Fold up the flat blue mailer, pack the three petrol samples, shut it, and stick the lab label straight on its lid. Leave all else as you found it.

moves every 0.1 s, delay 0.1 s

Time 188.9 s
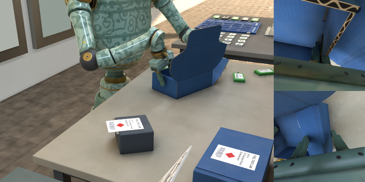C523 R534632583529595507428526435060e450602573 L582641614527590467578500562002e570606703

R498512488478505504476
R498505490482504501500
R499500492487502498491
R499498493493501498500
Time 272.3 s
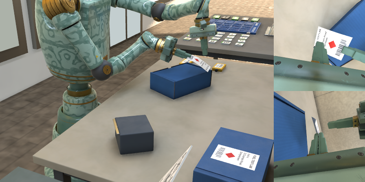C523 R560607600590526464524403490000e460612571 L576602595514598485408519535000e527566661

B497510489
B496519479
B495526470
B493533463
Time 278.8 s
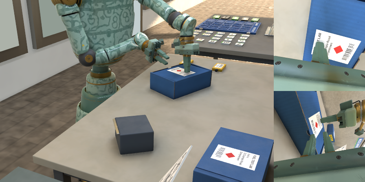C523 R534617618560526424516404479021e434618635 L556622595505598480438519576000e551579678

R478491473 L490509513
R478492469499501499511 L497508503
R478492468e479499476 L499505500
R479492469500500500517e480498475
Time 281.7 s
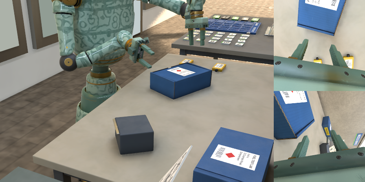C523 R515610594560526424516403480060e415618618 L572600631505598480439519577060e570572710

hold
hold
hold
hold
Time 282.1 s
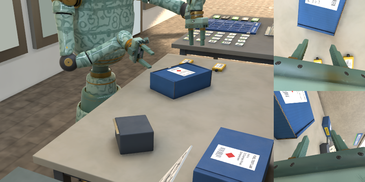C523 R515610594560526424516403480060e415618618 L572601631506598480439519577060e570572710

hold
hold
hold
hold
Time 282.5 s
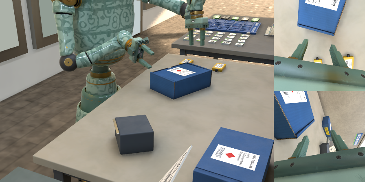C523 R515610594560526424516403480060e415618618 L572601631506598480439519577060e570572710

hold
hold
hold
hold
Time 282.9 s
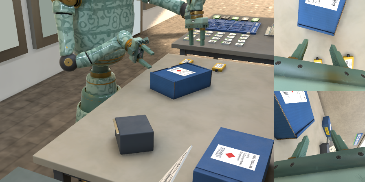C523 R515610594560526424516403480060e415618618 L572601631506598480439519577060e570572710

done
